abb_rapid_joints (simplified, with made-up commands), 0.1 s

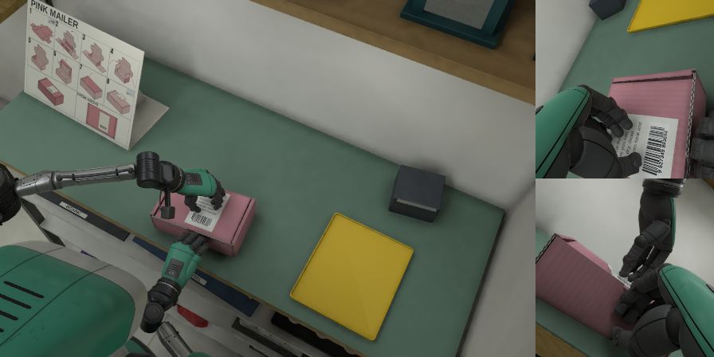R joints 12 17 -65 114 114 67 -104, 421 43 40, 72 3 -70, 70 3 72, 11, tips 15 33 124, 21 61 125, 4 56 123, -13 61 121, -27 63 109. L joints 75 44 -75 106 65 -57 14, 509 44 90, 1 1 -100, -66 75 0, 28, tips 15 -27 124, 21 -72 127, 4 -70 127, -12 -68 121, -28 -69 109. Torso joints 240. Base. Camera -10 -345 1208, 50 21 -84, 40 -91 1
T_ROB_R: MoveAbsJ [11.9,17.5,-65.2,114.2,113.7,67.4,-104.1], v10, fine, tool0;
T_ROB_R: g_MoveTo 10.8;
T_ROB_R: Set_thumb [14.7,32.9,124.0];
T_ROB_R: Set_index [21.2,61.1,125.1];
T_ROB_R: Set_middle [4.2,56.4,123.3];
T_ROB_R: Set_ring [-12.9,60.7,121.1];
T_ROB_R: Set_little [-27.0,63.3,109.4];
T_ROB_L: MoveAbsJ [74.7,43.6,-75.5,106.4,65.1,-56.8,13.7], v10, fine, tool0;
T_ROB_L: g_MoveTo 28.5;
T_ROB_L: Set_thumb [15.0,-27.4,124.4];
T_ROB_L: Set_index [20.7,-72.0,126.5];
T_ROB_L: Set_middle [4.2,-69.6,126.6];
T_ROB_L: Set_ring [-12.4,-67.5,121.3];
T_ROB_L: Set_little [-27.7,-69.3,109.4];
Set_torso [239.5];
Set_base [0.0,0.0,0.0];

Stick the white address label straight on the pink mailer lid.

T_ROB_R: MoveAbsJ [12.3,17.3,-64.7,113.9,114.6,67.0,-104.4], v20, fine, tool0;
T_ROB_R: g_MoveTo 14.7;
T_ROB_R: Set_thumb [14.5,32.3,123.9];
T_ROB_R: Set_index [20.7,61.3,125.9];
T_ROB_R: Set_middle [4.2,64.9,126.3];
T_ROB_R: Set_ring [-12.9,60.8,121.0];
T_ROB_R: Set_little [-27.6,63.3,109.4];
T_ROB_L: MoveAbsJ [73.6,44.7,-76.2,109.4,63.8,-57.7,15.7], v150, fine, tool0;
T_ROB_L: g_MoveTo 26.9;
T_ROB_L: Set_thumb [15.9,-25.5,124.6];
T_ROB_L: Set_index [21.7,-65.8,126.0];
T_ROB_L: Set_middle [4.0,-68.4,126.6];
T_ROB_L: Set_little [-27.7,-69.4,109.4];
